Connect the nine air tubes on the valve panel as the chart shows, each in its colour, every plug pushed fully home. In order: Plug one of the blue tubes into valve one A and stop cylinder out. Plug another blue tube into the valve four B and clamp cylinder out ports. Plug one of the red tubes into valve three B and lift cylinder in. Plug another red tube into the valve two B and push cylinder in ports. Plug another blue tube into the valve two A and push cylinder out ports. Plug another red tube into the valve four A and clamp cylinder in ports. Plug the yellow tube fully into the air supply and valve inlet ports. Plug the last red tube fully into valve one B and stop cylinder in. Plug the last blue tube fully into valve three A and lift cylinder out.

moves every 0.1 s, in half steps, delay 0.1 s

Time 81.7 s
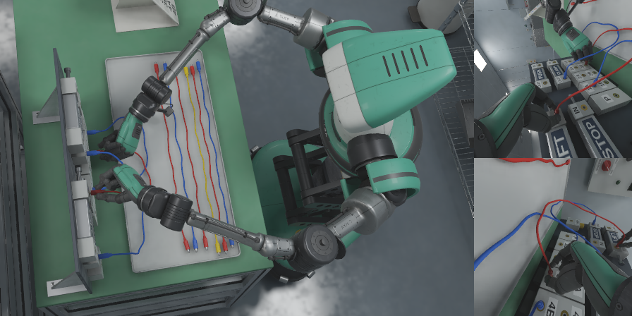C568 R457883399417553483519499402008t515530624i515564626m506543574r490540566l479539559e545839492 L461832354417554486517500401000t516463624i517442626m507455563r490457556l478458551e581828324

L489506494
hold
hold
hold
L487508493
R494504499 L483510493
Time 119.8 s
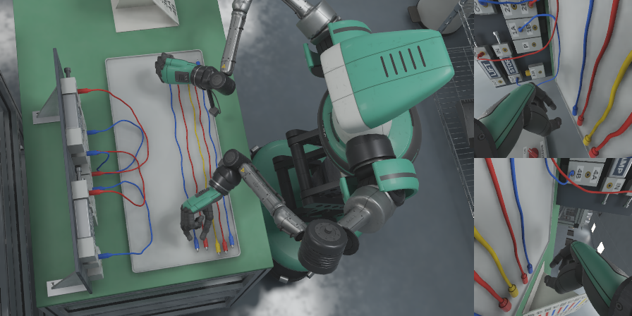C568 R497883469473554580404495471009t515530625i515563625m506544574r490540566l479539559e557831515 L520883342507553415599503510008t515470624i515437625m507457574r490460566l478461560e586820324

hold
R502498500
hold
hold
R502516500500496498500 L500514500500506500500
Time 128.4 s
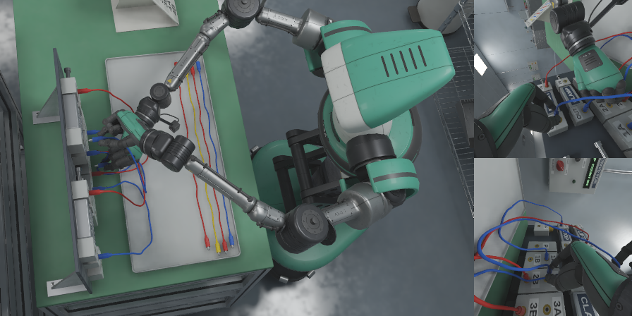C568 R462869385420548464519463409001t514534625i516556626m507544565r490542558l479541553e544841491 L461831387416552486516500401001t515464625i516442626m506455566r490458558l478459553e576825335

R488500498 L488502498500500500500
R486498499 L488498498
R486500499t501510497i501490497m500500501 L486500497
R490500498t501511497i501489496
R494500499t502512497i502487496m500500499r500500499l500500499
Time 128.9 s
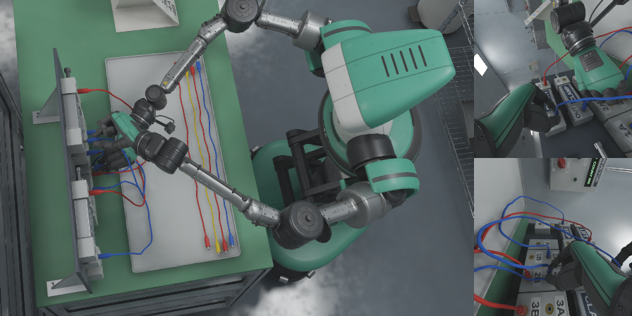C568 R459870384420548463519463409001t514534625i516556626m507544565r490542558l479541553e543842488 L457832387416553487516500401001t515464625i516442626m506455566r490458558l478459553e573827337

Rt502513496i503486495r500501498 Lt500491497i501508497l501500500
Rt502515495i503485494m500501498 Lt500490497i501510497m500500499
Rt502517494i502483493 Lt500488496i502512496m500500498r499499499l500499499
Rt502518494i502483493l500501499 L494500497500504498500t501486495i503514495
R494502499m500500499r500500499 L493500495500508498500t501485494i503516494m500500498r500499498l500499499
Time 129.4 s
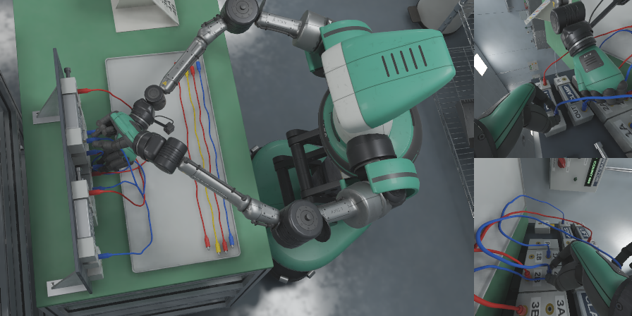C568 R459870384420548463519463409001t514534625i516555626m507545564r490543557l479541551e543842488 L457832387416552487516500401000t515464624i516442626m506455565r490458558l478459553e573827338

R492502500 L493502495500506498500t501485495
R490502500500502498500 L491504496
R490502500 L490504498l500500499
R490502500 L489504496
R488502500
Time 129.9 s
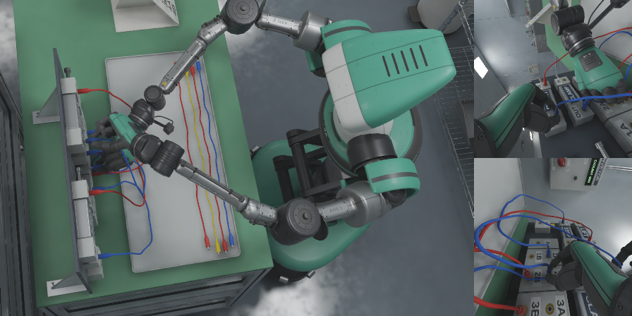C568 R458870384420548464519463409001t515535625i518555626m507545563r490543556l479542550e543842487 L457832386416554490512500401000t515464624i517443626m506455563r490457556l478458551e572828339

R488504500
hold
hold
hold
R488502500 L488506498500498502500
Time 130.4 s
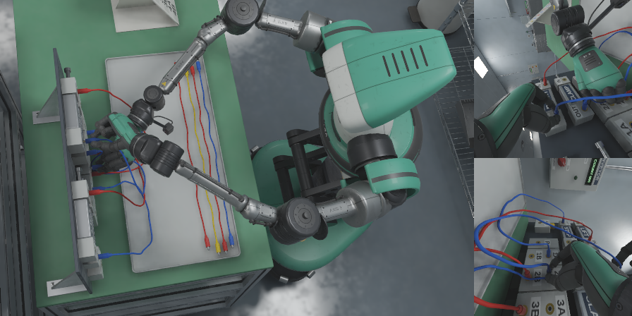C568 R458870384420548464519463409001t515535625i518555626m507545563r490543556l479542550e543842487 L457832386416554490512500401000t515464624i517443626m506455563r490457556l478458551e572828340

R486502499 L488508498499498506500
R486504499500502498500 L489508496
R485504501
R485504501
hold
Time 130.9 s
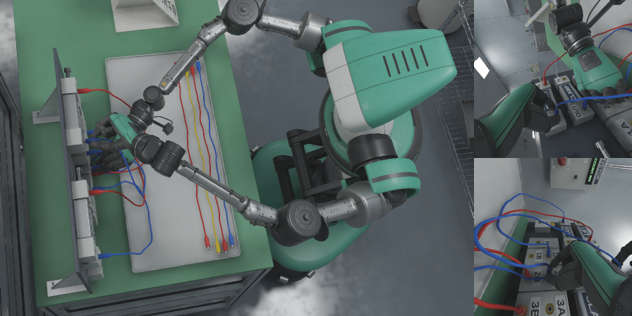C568 R458870384420548464518463409000t515535625i518555626m507545563r490543556l479542550e543841486 L456832386415551489513500401000t515464624i517443626m506455563r490457556l478458551e572829339

hold
R492502500t501516495i501485494m500500501r499500501l500500501 L493502497t501493498i501508498
R496500501t501508497i500494497m500499505r500498503l501498502 L498500500t500501500i500501500
R500500500t500499499i499504499m500498508r500498506l501497505 L502500500i500499500
R502500500t500496500i498507500m500500506l501498508 L504500501500498500500t500501500i500499500
R509502504t500495500i498507499m500500506l500499507 L512502502500492498500t500502500i500498500
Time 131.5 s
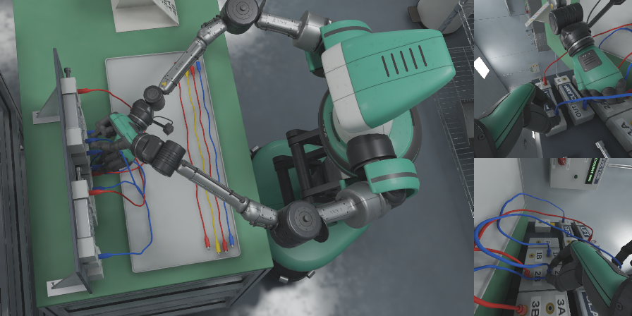C568 R458870384420549465518463409001t515534624i517557626m507544568r490541559l479540553e543841487 L457832386415551489513500401002t515465624i517441626m506455563r490457556l478458551e573828338

R517504505m500499503r500500502l499500505 L518504503500488498500t500503500i500498500e517474487
R515502505t500498500i499502500m500500503r500500502l499500504 L515502505t500504500i499495499m500501504r500502503l501501503
Rr500500502 L510500502500496500500i499496499r500503504l500501503
R502500500500502500500t501500500r500500502l501500500 Li499498499m500502505r500502507l501502506
Rl500500499 Li499500500m500500506l500501504
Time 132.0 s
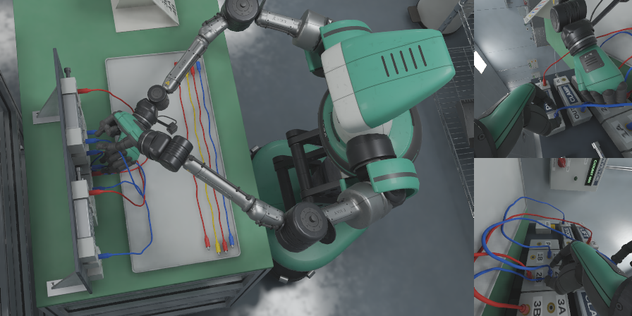C568 R460871385420549465518463409009t515530624i515564625m507544574r490541564l478539561e544842490 L459833387416552484519500402008t515469624i516437626m506456566r490459559l478459553e576824335

Rt500501500r500499501 Lm500500505r500500504l500500503
Rl500500499 Lm500499504l500500502
Rr500500501 Lr500500502
R500500500 Lm500500502r500500502
R500500498t500505500i501494500 L500498502t500495500i500506500l501501502
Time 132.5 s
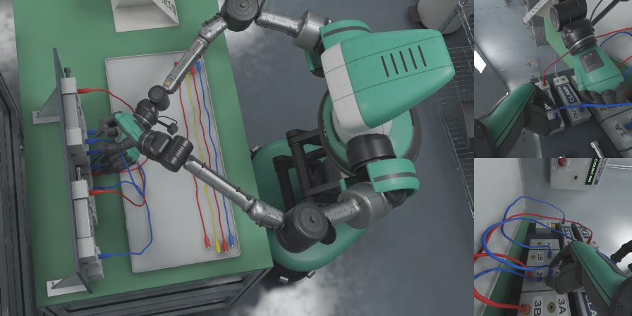C568 R460871385420549465517463409008t515530624i515564626m507544574r490540566l479539560e544842490 L460833386416552484519500402008t515470624i515436626m506456573r490460565l478460558e576824335

R501498496
R501496496t500505500i501494500 L500496502t500495500i501506500
Rt500504500i501494500 Lt500496500i501506500
Rt500504500i500494500 Lt500496500i501506500
Rt500499500 Lt500495500i501506499
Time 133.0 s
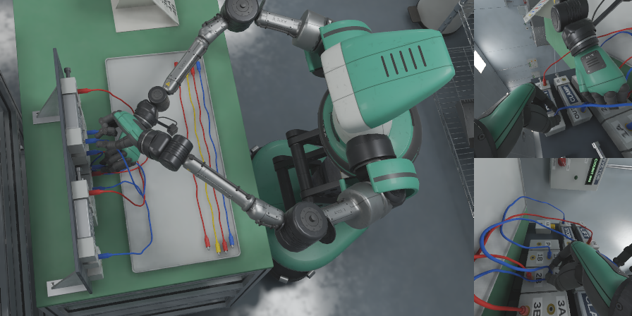C568 R460871384420549465517463409000t515536625i516556626m507544574r490540566l479539560e544842489 L459832387416552484519500402000t515464625i516444626m506457574r490460566l479461560e575824336

Rt501505498i501495498r500500499 L498500500t500497499l500500499
R494500499t501509497i502492496m500500497r500500497l500500498 L494500499t501489497i502512496m500500498r500500498l500500498
Rt501511496l501500497 L494500499t501485495i502516494m500500497r500500497l501500497
R496500499t500512497i501489496m500500497r500500497 Lm500500497
Rt500512496i501488496m500500497r500500497l501501497 Lt501485495m500500497r500500497l501500497
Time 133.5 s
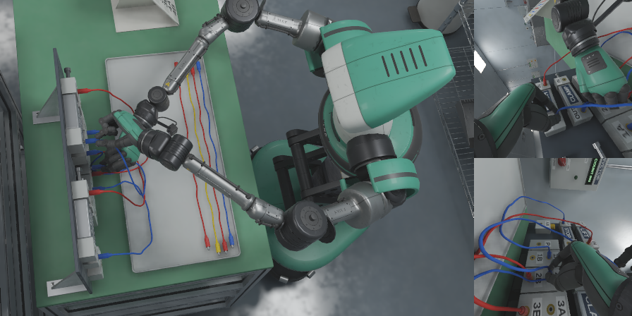C568 R460870384420549465517463409000t516537624i517555625m507544571r490540564l479539557e544842489 L459832387416552484519500402000t516463625i516447626m506457571r490460564l479461557e575824336

R496500499t501513496i502487495m500500497r500500497 Lm500500497r500500497
Rt501514496i503486495m500500497r500500497l500500498 Lm500500497l500500498
Rm500500497r500500497l500500498 L493502497m500500497r500500497l500500498
L489502496
R494502499m500500497r500501498l500501498 L485504495m500500497r500499497l500499498
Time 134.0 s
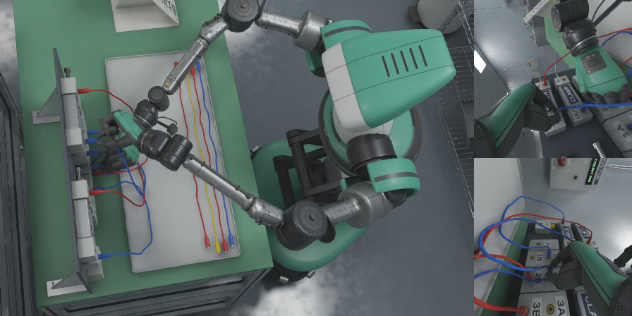C568 R460870384420549465517463409000t516537625i518554626m507544567r490540559l479540554e544841489 L459832387416552484519500402000t516463625i516447626m507457567r491460560l479461554e575824336

R492504498 L483506495
Rt500514495m500500497r499501498l500501498 L479506492
L477506491m500499498r499499498l500499499
L478506490
Rm500501499r500502499l500501499
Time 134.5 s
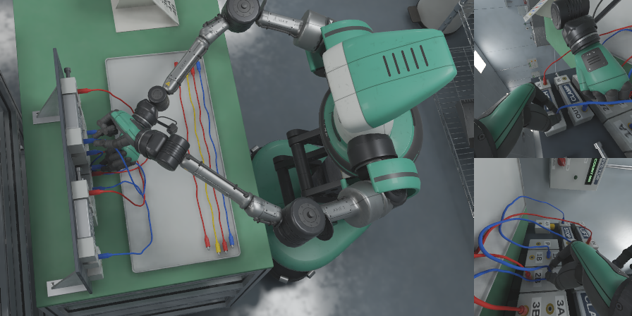C568 R460870384420549465517463409000t517537625i518554626m507544563r490541557l478541551e544842489 L457832387416552484519500402000t517463625i516447626m507456564r490459557l479460552e574825338

Lm500499499r500498499l500499499
hold
hold
R490502498 L494504497
R488500500 L504502501
R486500499 L504500501
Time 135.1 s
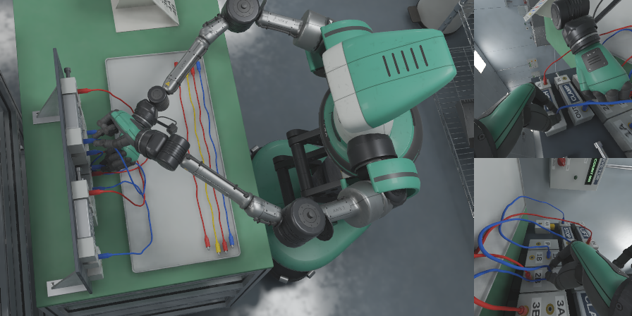C568 R460870384420549465517463409000t517538624i518554626m507545562r490543556l478542551e544842489 L458832387416552484519500402000t516463625i516447626m507455562r490457556l478458551e574825338

R482500500 L500500500
R479500502
R477500504 L498502502
R477500504500502500500
R481502502t498511496i500488495m500500501
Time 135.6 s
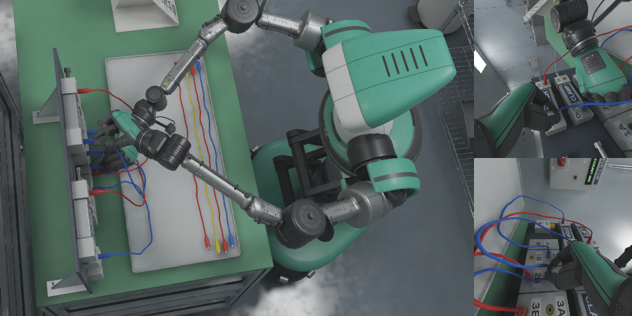C568 R459870384420549465518463409000t519538624i519555626m507545562r490543556l478542551e543841488 L458832387416552483519500402000t515463625i516447626m507455562r490457556l478458551e574825337

Rt497507498i499491497m500499502r500500501l501499502
Rm500499503r500499502
R481500504
R478498508m500500503r500499502l500499502
R476494510
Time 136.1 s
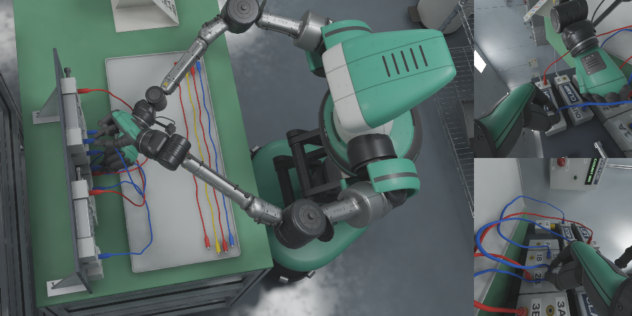C568 R459870384421549464518463409000t518537625i517554626m507544565r490542558l479541552e543841487 L458832387416552483519500402000t515463625i516447626m507455562r490457556l478458551e574825337

hold
hold
hold
R477500512
R477500514
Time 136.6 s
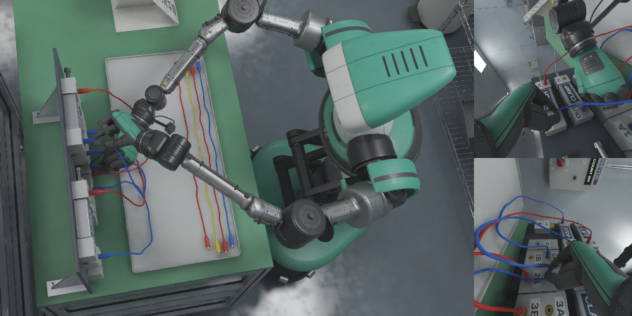C568 R459870384421550464518463409000t519537625i517555626m507544567r490542559l478540554e544840487 L458832387416552483519500402000t515463625i516447626m507455562r490457556l478458551e574825337

hold
hold
hold
R475502511
R475504513
hold
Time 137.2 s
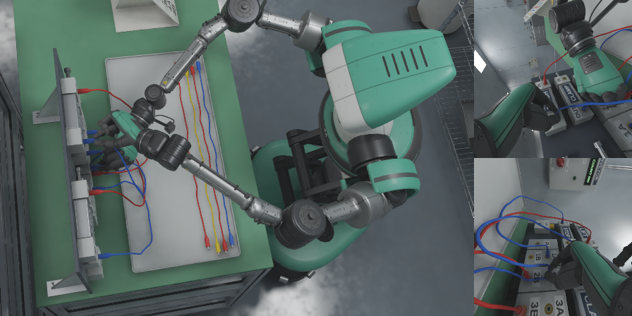C568 R459869384421549464518463409000t518537625i517555626m507544567r490542559l478540554e544840488 L458832387416552483519500402000t515463625i516447626m507455562r490457556l478458551e574825337

hold
hold
R475500511
hold
R473498511
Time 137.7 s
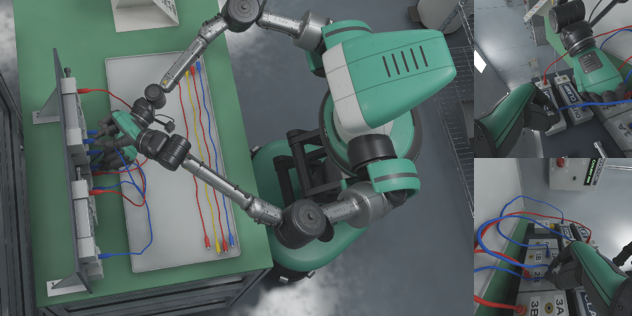C568 R459870385421549464519463409000t518537625i517555626m507544567r490542559l478540554e544840488 L458832387416552483519500402000t515463625i516447626m507455562r490457556l478458551e574825337

hold
hold
hold
R475506511
R475510513
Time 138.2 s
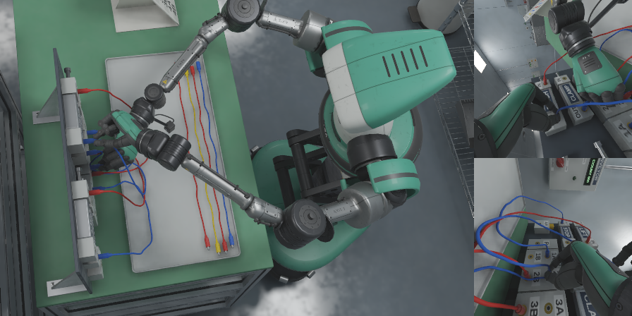C568 R459869385421549464519463409000t519537625i517555626m507544567r490542559l478540554e544840488 L458832387416552483519500402000t515463625i516447626m507455562r490457556l478458551e574825337

R475510513
hold
hold
R487504506500502500500t498507498i501492497m500500501r500500501l501500501 L502500502
R500500502t498501499i500499499m500499503r500500502l501499502 L504498503
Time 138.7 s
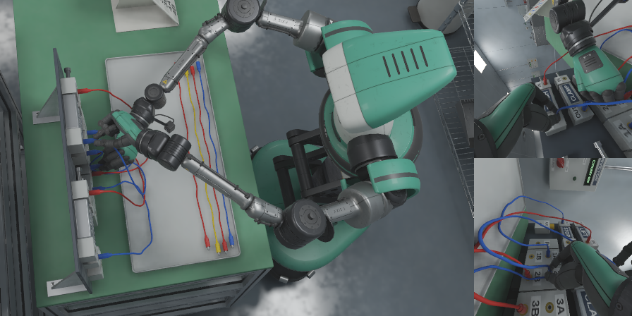C568 R459870385421549463519463409000t518537625i517555626m507544567r490542559l478540554e544841488 L458832387416552483519500402000t515463625i516447626m507455562r490457556l478458551e574825337

R502498502t498495499i499506499m500500505l500499504
R504498503500500500500t498493500i499508500m499500506r500500502l500499504
R506498503i498508499m500500502r500500502l500500504 Lt501490496i502511496
R508500502i499505500m500500502l500500502 L504498503t501493498i502508498m500500501r500500501
R506502499500502500500i500501500r500500502 Lt501491497i502509497m500501502l500500501
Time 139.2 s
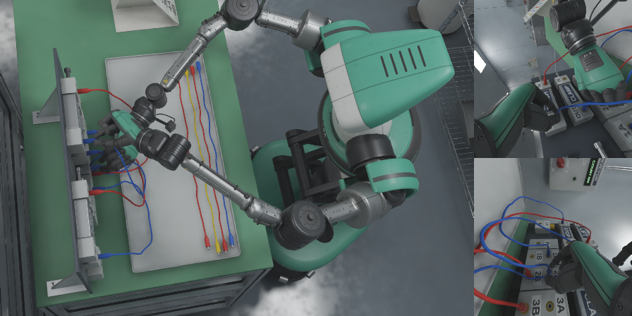C568 R460870385421549464519463409008t515531624i515563625m506544573r490541563l479539559e544841490 L458832387416552483519500402000t515463625i516447626m507455562r490457556l478458551e575825337

R505504497500504500500r500500502 Lt501490497i502511496m500501501
Ri500499500 Lt501488497i501512496
Rr500499501 Lt502487496i502513495r500500499
Rr500499501 Lt502488497i502512496m500499499l501500499
L502498500t501492498i501508498l501500500
Lt501491497i501510497m500500501r500500501
